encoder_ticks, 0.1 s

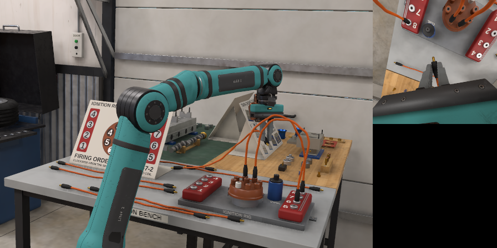R joints 22 12 74 -6 97 -62, 705 -280 216, -8 -8 -99, -65 76 -1, 14. Base. Camera -795 -722 539, 87 45 -18, 46 -88 5
2294,2180,2886,1981,3149,1337,14,0,0,2048

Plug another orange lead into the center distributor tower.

2318,2081,2971,2103,3084,1507,0,0,0,2048
